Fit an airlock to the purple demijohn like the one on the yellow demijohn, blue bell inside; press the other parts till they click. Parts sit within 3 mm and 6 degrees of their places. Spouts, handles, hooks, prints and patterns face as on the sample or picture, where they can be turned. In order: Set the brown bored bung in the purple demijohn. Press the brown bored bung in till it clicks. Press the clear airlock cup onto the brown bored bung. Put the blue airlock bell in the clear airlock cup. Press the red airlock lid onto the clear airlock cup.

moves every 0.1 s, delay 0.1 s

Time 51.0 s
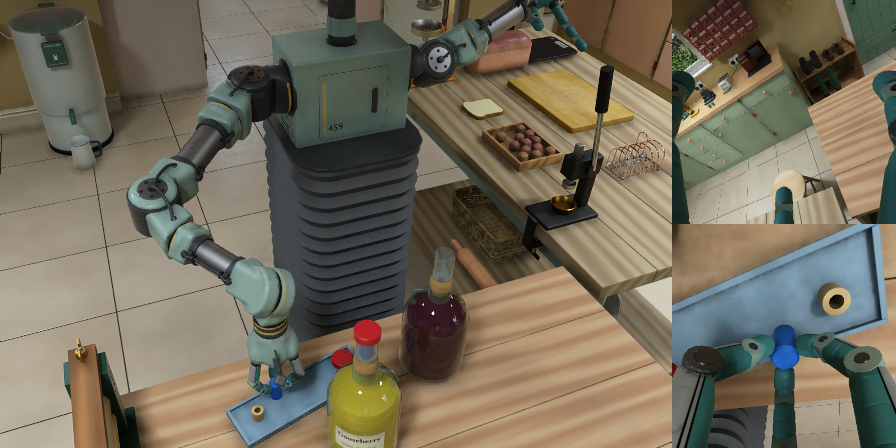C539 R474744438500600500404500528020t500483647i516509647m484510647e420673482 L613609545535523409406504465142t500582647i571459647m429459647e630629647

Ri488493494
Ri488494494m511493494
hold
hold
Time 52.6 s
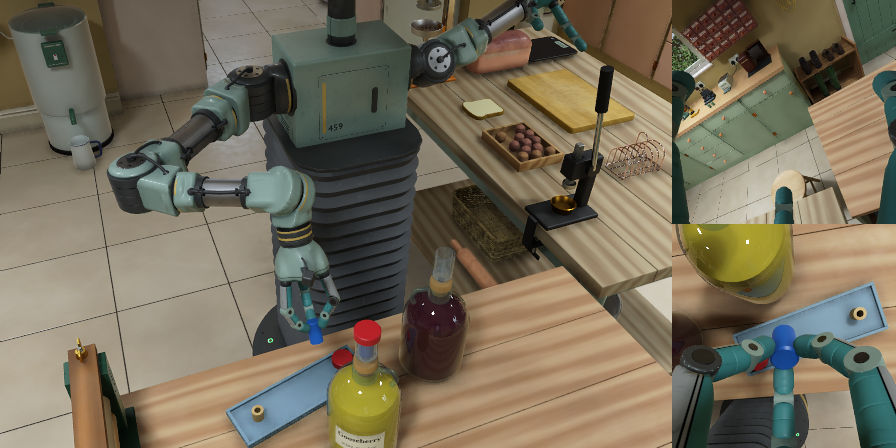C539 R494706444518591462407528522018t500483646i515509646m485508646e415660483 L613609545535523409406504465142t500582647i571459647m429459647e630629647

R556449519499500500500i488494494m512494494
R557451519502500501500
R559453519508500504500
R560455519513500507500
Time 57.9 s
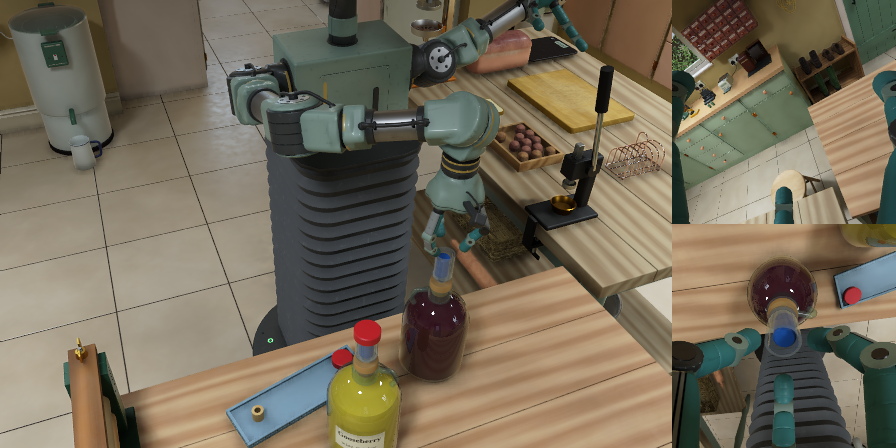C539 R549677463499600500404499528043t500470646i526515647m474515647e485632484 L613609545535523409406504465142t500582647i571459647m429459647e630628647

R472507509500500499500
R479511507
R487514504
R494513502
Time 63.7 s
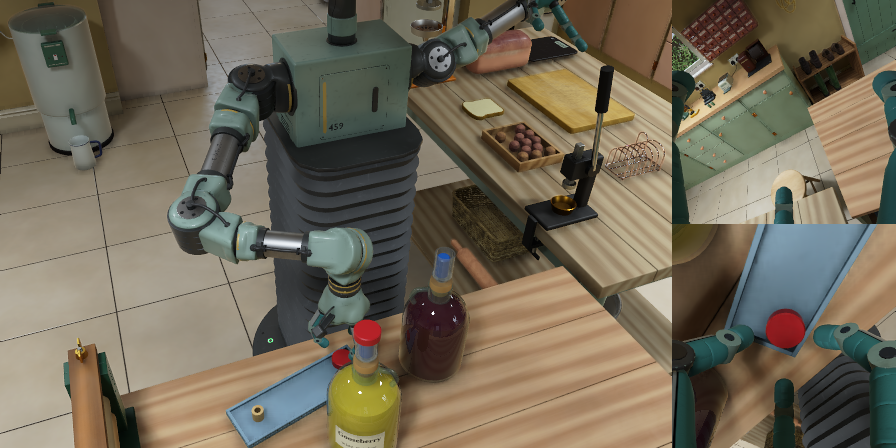C539 R506739458500600500449500586054t500464646i530517646m470518646e438680478 L613609545535523409406504465142t500582647i571459647m429459647e631628647

R498529501t500505499i494497499m506497499
R499526501t500499501i503502501m497501501
R499520501
R499512501m496502501
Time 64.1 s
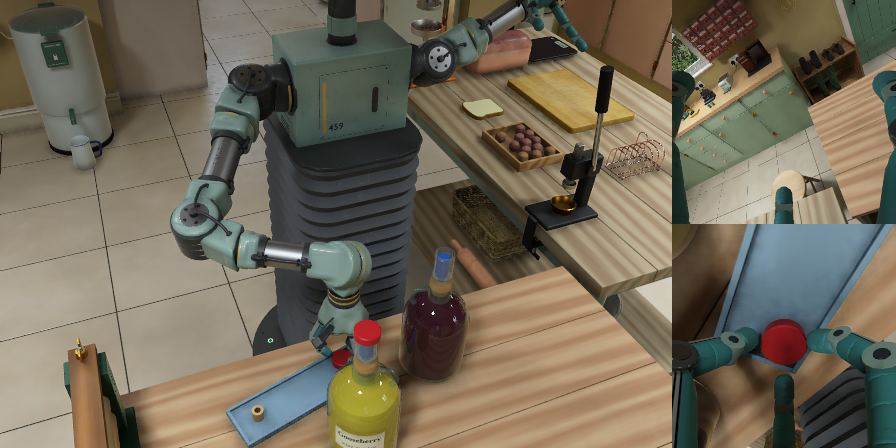C539 R505747458500600500449499586044t500468646i525515646m475515646e438685479 L613609545535523409406504465142t500582647i571459647m429459647e631629647

hold
hold
Rt500505500i497498500m502499501
Rm502498501
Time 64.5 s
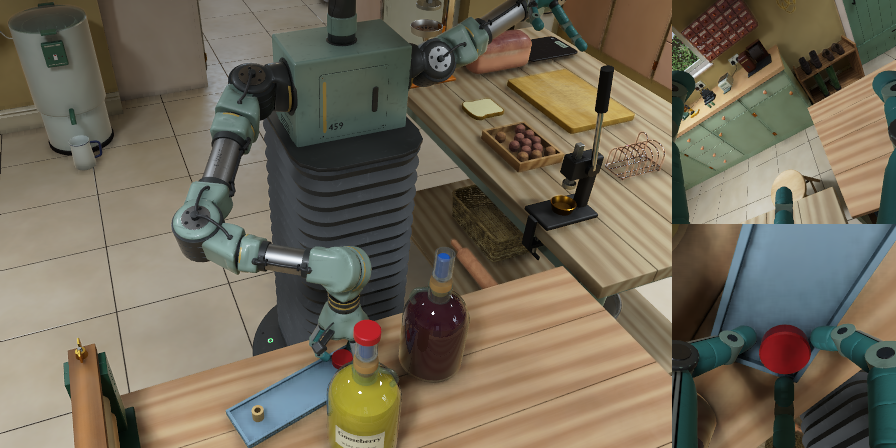C539 R506749459500600500449500586050t500466647i529516646m472516646e438686480 L613609545535523409406504465142t500582647i571459647m429459647e631628647

Rt500505500i496498500m502498501
Rt500505500i496498500m503498501
Rt500505500i496498500
Rt500501500i501500500m503498501
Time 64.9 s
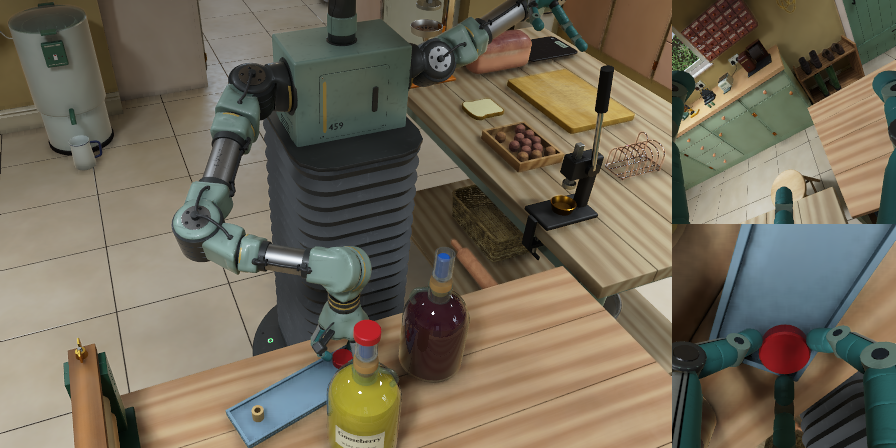C539 R506749459500600501449499586042t500472647i525514646m474516646e439686480 L613609545535523409406504465142t500582647i571459647m429459647e631628647

hold
Ri501500500m504497500
hold
Rt500504499i497498499m503498499
Rt500508497i492496497m506496498
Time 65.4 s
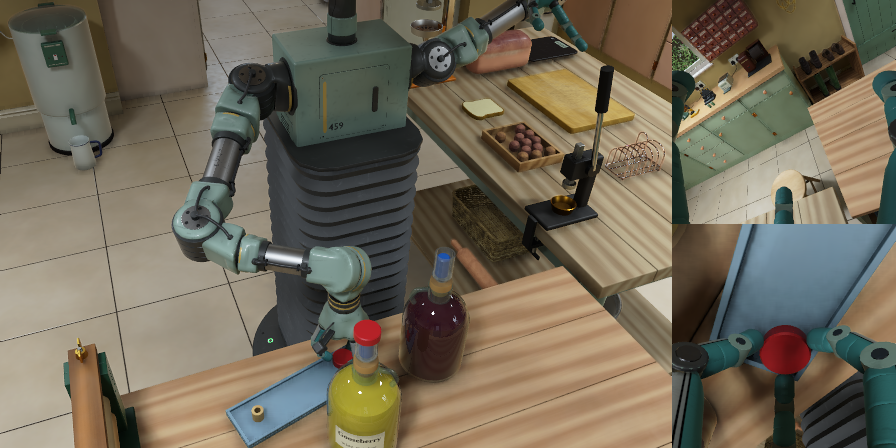C539 R506749459500600501449499586041t500473647i526515647m476514646e438686480 L613609545535523409406504465142t500582647i571459647m429459647e631628647

Rt500511496i487493495m510494496
Rm511493496
hold
Rm510494497
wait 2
R498496501499500500500
R498490501
R498478501496500498500
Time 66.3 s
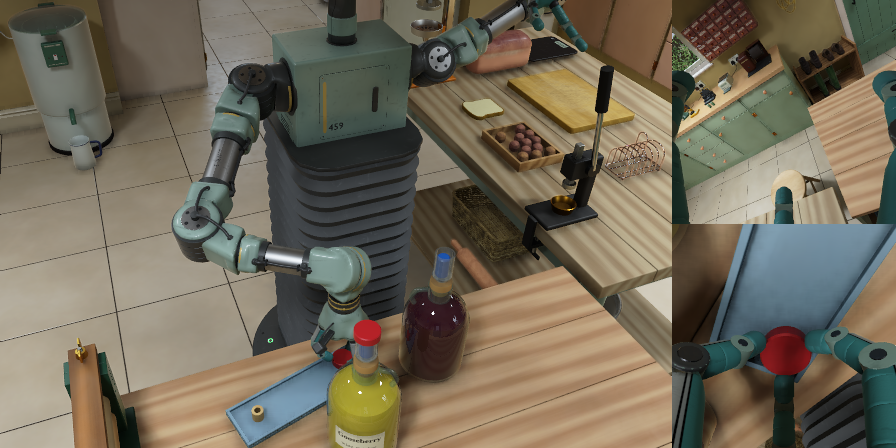C539 R506749459500600500449500586037t500475646i524514646m477514645e438686480 L613609545535523409406504465142t500582647i571459647m429459647e631628647

R499466501493499496500
R501455502490497493500t500507497i492493496m505498498
R503449503487494492500t500503500i498498500m502499500e484482499
R506445504485490491500t500503500i498499500m502499500
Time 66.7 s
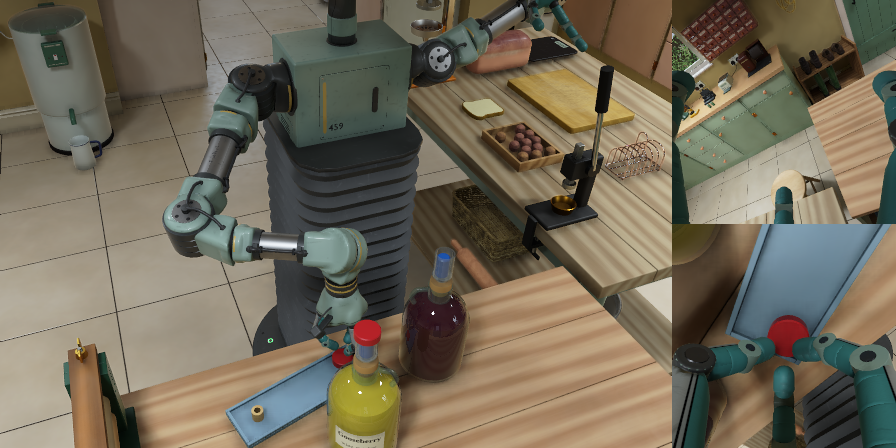C539 R506739459505600493448509585018t500483643i514508642m485509643e435682479 L613609545535523409406504465142t500582647i571459647m429459647e631628647

R507452504485489493500t500498503i503502504m497501504
R504468503t500499503i502502504m498501504
Rt500500502i502501503m499500503
Rt500503501i498499501m503498501
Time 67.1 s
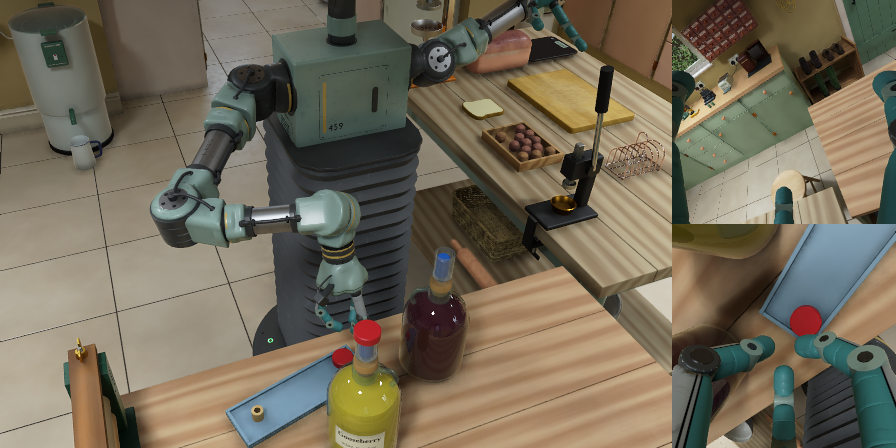C539 R508726459513597480441524577021t500483646i516510646m483510646e431677479 L613609545535523409406504465142t500582647i571459647m429459647e631629647

Rt500504500i496498500m505498500
Rt500505500i496498500m505497500
Rt500505500i496498500m505497500
Rt500505500i496498500m505497500
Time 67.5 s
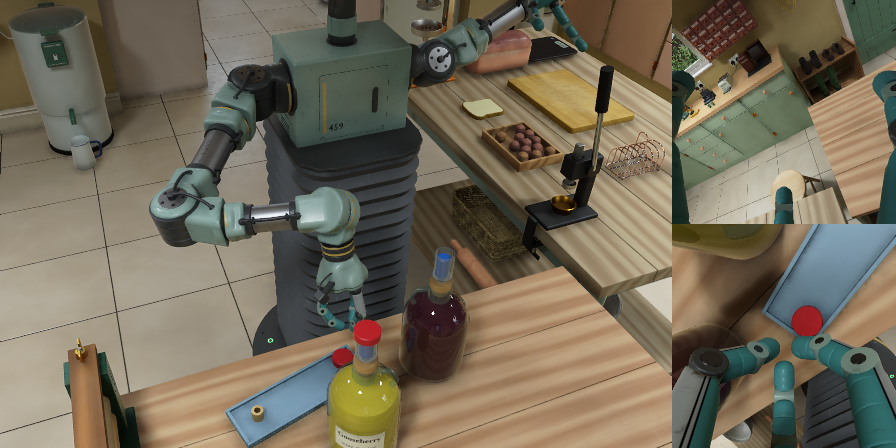C539 R508725459513597479441525577011t500488646i513508646m488507647e431676479 L613609545535523409406504465142t500582647i571459647m429459647e631628647

Rt500505500i496497500m505497499
Rt500505500i496497500m505497499
Rt500496500i501500500m497502500
R499501500501501500500t500486500i510506500m489506500
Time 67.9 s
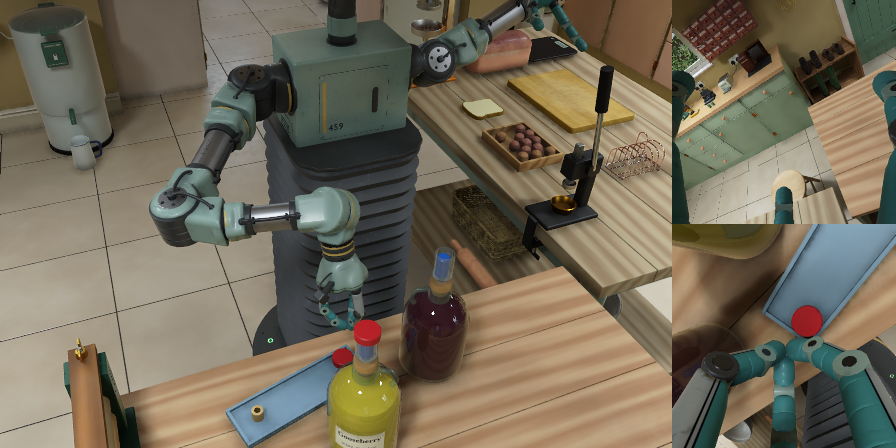C539 R508725459513597479441525577001t500493647i509505647m492505647e431676479 L613609545535523409406504465142t500582647i571459647m429459647e631629647

R498504500502501501500t500478500i517510500m482510500
R497510500505503503500t500477500i520512500m480511500
R496516500507504504500t500484500i514508500
R496520500509505505500m492505500
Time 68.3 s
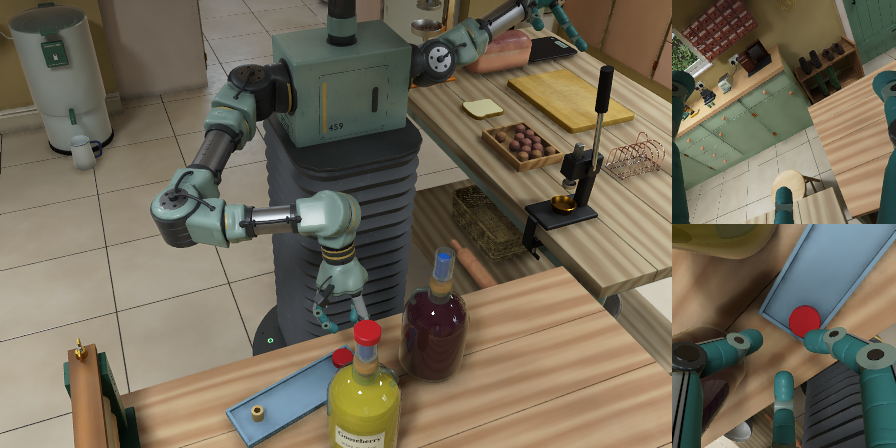C539 R508727459511598482442521578045t500469647i526515647m474515647e431676479 L613609545535523409406504465142t500582647i571459647m429459647e631629647

R496522500510506506500
R495523500511506506500
R495522500511506506500
R496518500509505505500
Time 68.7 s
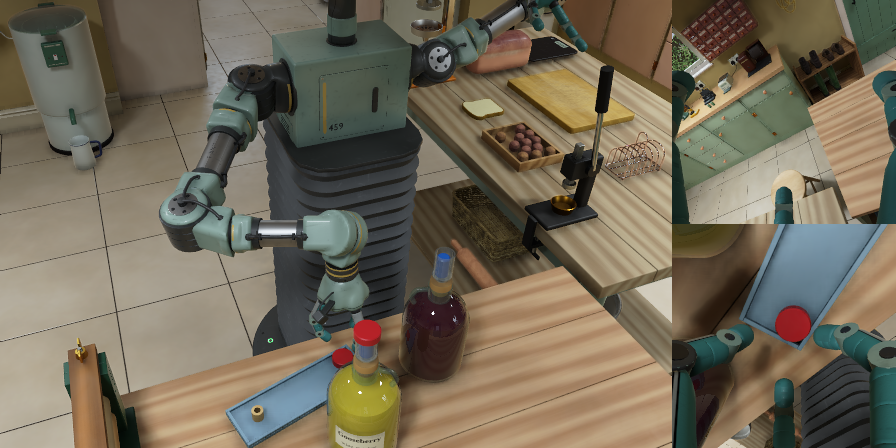C539 R506735459504600492446509584055t500464647i531518647m469518647e435679478 L613609545535523409406504465142t500582647i571459647m429459647e631629647

R497513500506503503500
R497508500504502502500
hold
hold
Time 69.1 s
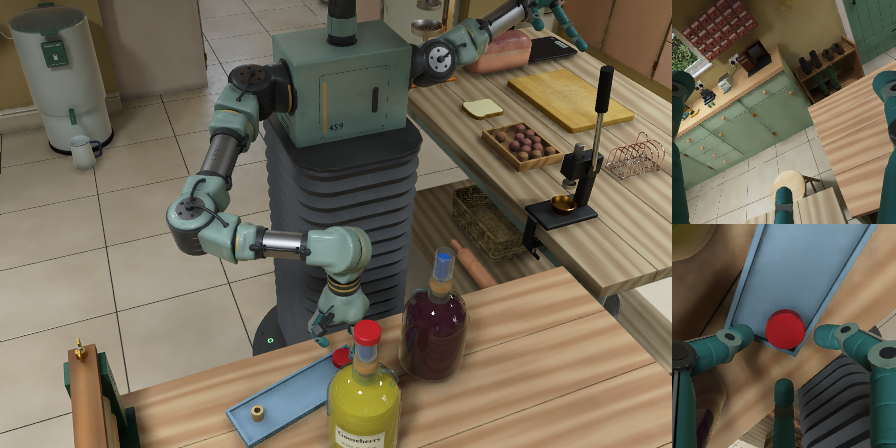C539 R506739459500600500449500586056t500464647i531518647m469518647e437680478 L613609545535523409406504465142t500582647i571459647m429459647e631629647

hold
hold
R499506500t500503499i497498499m503498499
R500514500t500507498i493496498m508495498
R500522501t500503499i497499499m503498499
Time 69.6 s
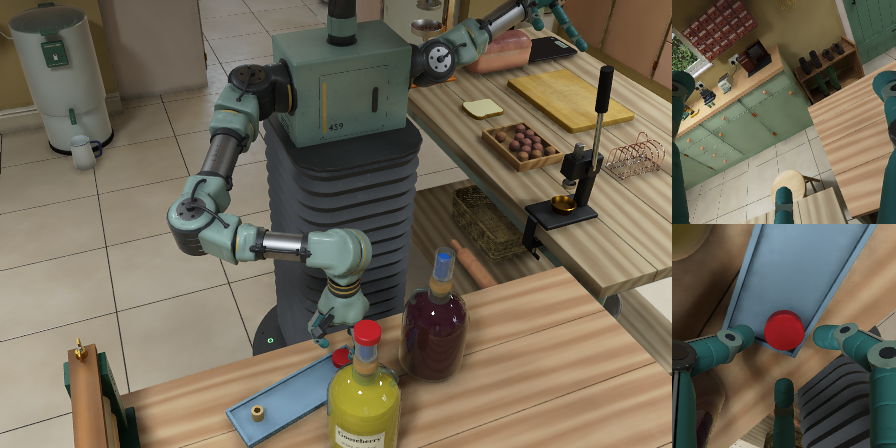C539 R505740459500600500449500586052t500466646i529517646m471517646e438681478 L613609545535523409406504465142t500582647i571459647m429459647e631629647

R499524501t500499501i501501501m498501501
R498521501t500497501
R498515499
R496508496
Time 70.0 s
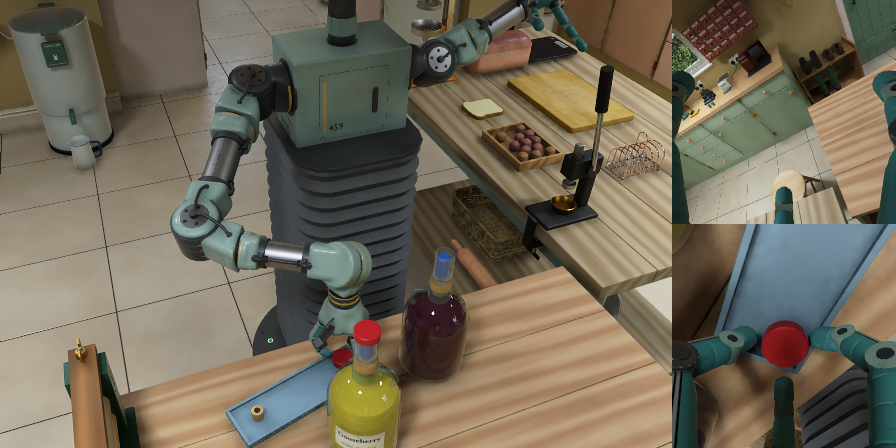C539 R506748459500600500449500586051t500466647i528517647m471517647e438685479 L613609545535523409406504465142t500582647i571459647m429459647e631629647

R494503492i501500500
R493501491
R493501491
R495502493
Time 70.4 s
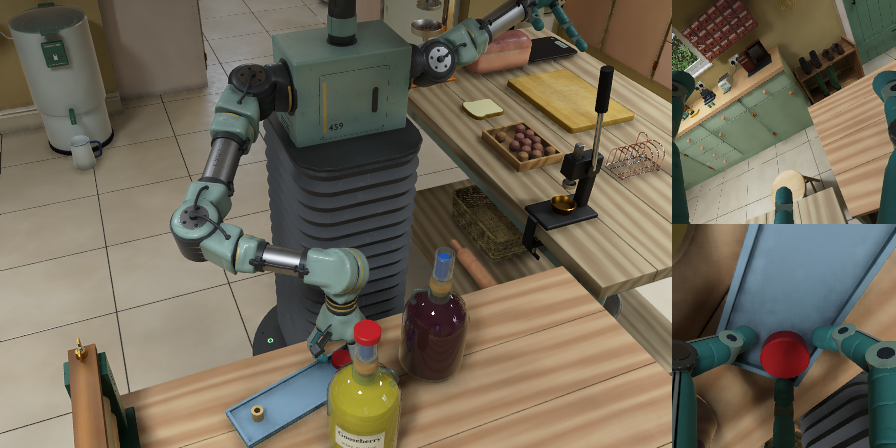C539 R504749457500600500449500586053t500466647i529517647m470517647e438686480 L613609545535523409406504465142t500582647i571459647m429459647e631629647

R497503496m501499500
R498502499
hold
hold
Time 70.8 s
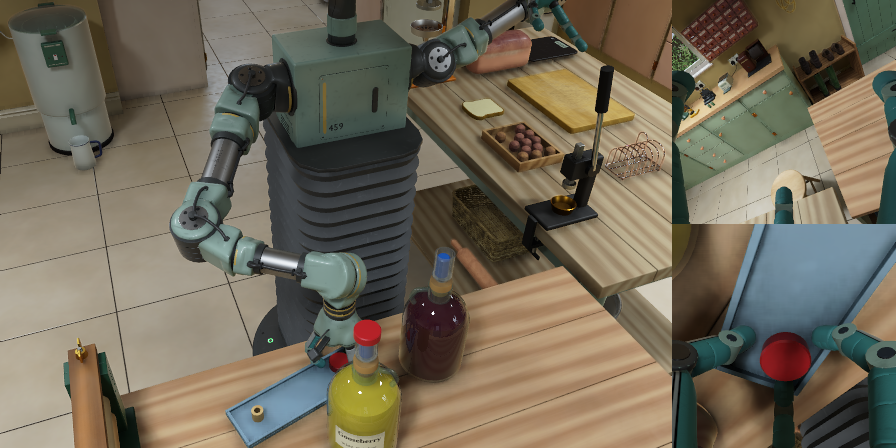C539 R503750455500600500449500586052t500466647i529517647m470517647e438686480 L613609545535523409406504465142t500582647i571459647m429459647e631629647

Rt500505500i496498500m505497500
hold
Rt500505500i496498500m505497500
Rt500505500i496497500m505497500
Rt500505500i496497500m505497500
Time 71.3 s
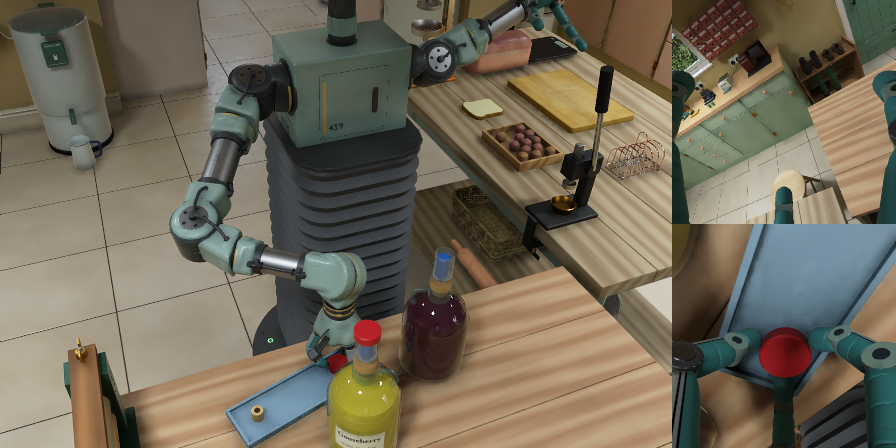C539 R503750455500600500449500586043t500471647i526515647m475514647e437686480 L613609545535523409406504465142t500582647i571459647m429459647e631629647

Rt500501500i499499500m502499500
Rt500504498i494497497m506497497
Rt500508497i489494495m511494495
Rt500510496i487493494m513493494
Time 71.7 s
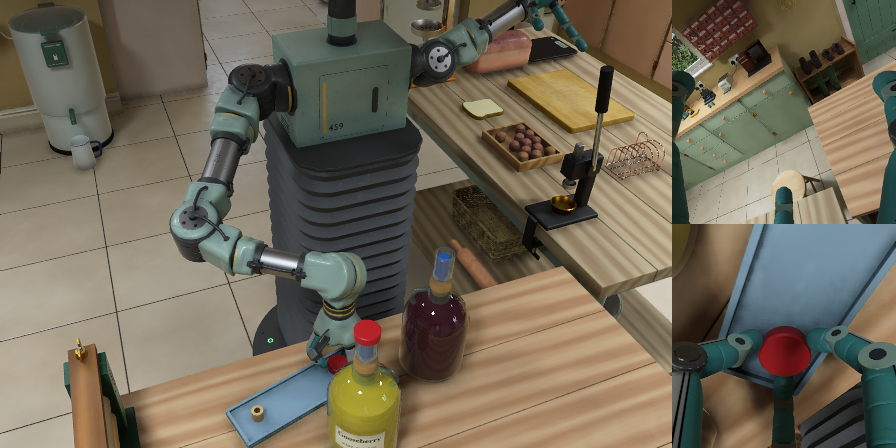C539 R503750455500600500449500586039t500473647i525514646m477513647e437686480 L613609545535523409406504465142t500582647i571459647m429459647e631629647

hold
hold
hold
R499493501499500500500
R499487501498500499500
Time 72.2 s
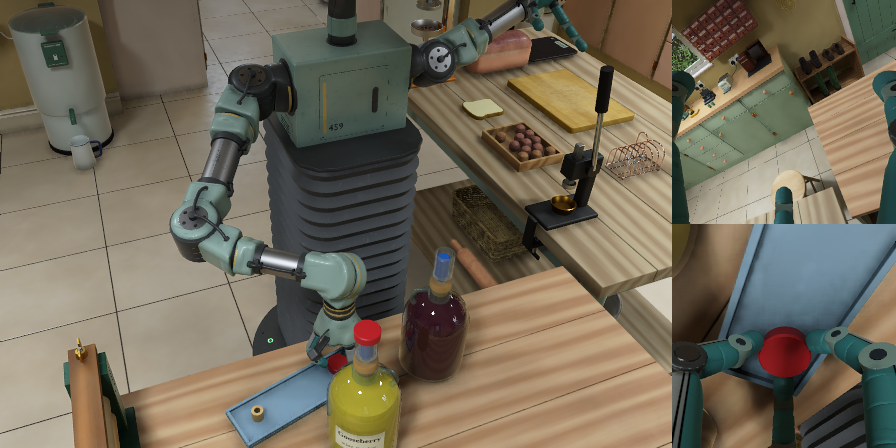C539 R503750455500600500449500586037t500473646i524514646m477513646e437686480 L613609545535523409406504465142t500582647i571459647m429459647e631629647

R500475501496500497500
R501466501494499496500
R502456502490497494500
R503450503487494493500
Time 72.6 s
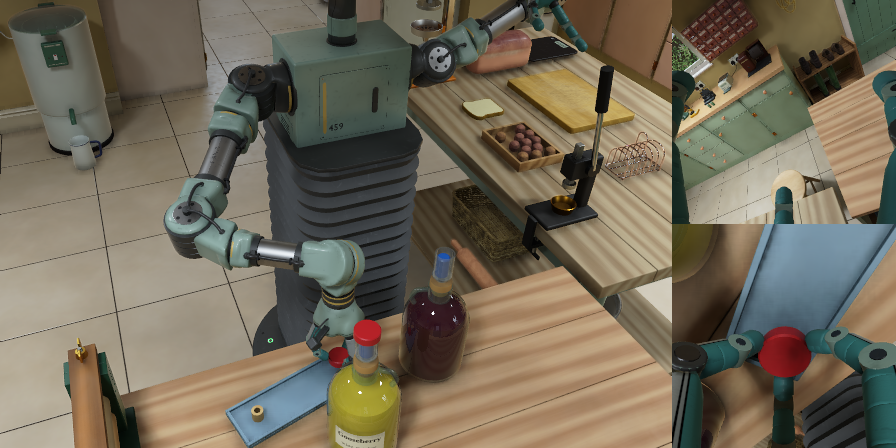C539 R504743455503600496449505586037t500473646i524514646m477513646e436683479 L613609545535523409406504465142t500582647i571459647m429459647e631629647

R506445504485490492500
R509444505483487492500
R512445506482485493500
R514446506482483494500e495479498
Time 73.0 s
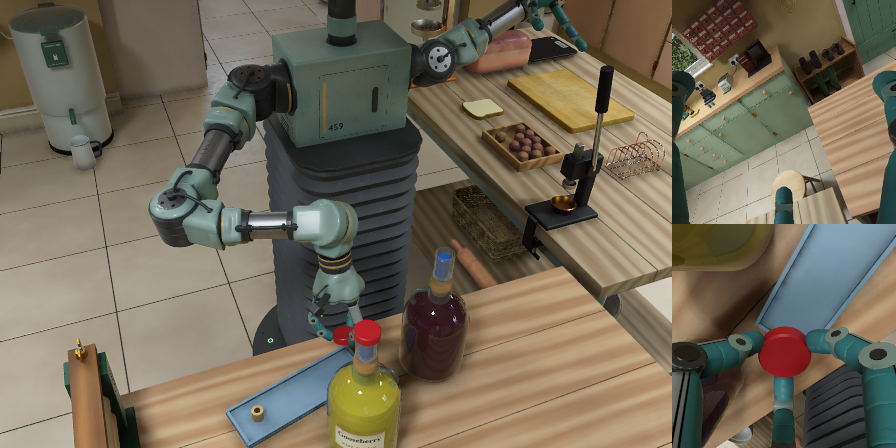C539 R506726456512597480441524577037t500473646i524514646m477513646e430676479 L613609545535523409406504465142t500582647i571459647m429459647e631629647

R516446506483483496500
R519447506486483498500
R521448507488483500500
R524449507490483501500
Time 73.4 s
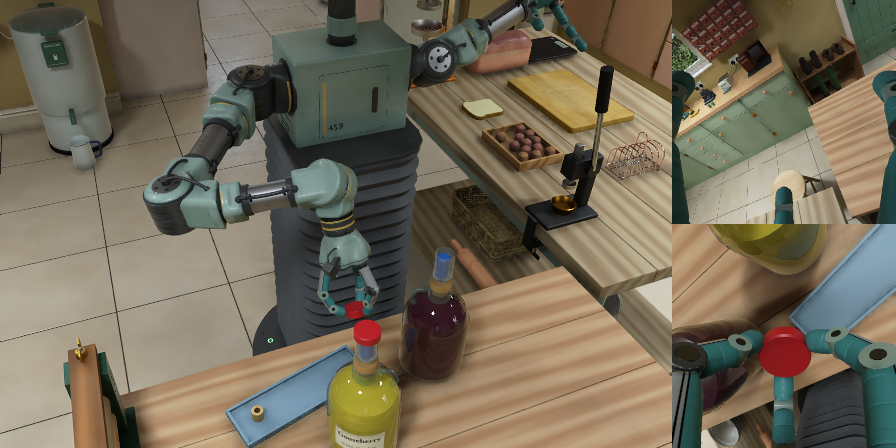C539 R512710457522592466430539560037t500473646i524514646m477513646e430669478 L613609545535523409406504465142t500582647i571459647m429459647e631629647

R526450508491483502500
R527451508491483502500i489492496
R529452508494483504500
R531453508496483505500
